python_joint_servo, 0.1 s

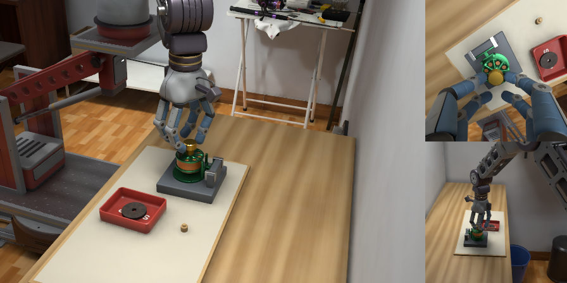R joints 50 46 88 0 46 66, 665 -486 107, 0 0 -100, -44 -90 0, 27, tips 19 -22 146, 18 21 146, -18 16 145, -18 -15 144. Torso joints 450. Base. Camera 964 -1209 561, -27 82 -51, 94 34 4
arm.servo_j([0.880, 0.811, 1.535, -0.001, 0.797, 1.153])
arm.gripper.move(0.027)
arm.move_thumb(0.019, -0.022, 0.146)
arm.move_index(0.018, 0.021, 0.146)
arm.move_middle(-0.018, 0.016, 0.145)
arm.move_ring(-0.018, -0.015, 0.144)
torso.move(0.450)
base.move(0.000, 0.000, 0.000)

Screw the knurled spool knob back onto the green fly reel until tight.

arm.servo_j([0.890, 0.819, 1.515, -0.003, 0.809, 0.611])
arm.move_thumb(0.019, -0.021, 0.146)
arm.move_middle(-0.018, 0.021, 0.146)
arm.move_ring(-0.018, -0.021, 0.146)
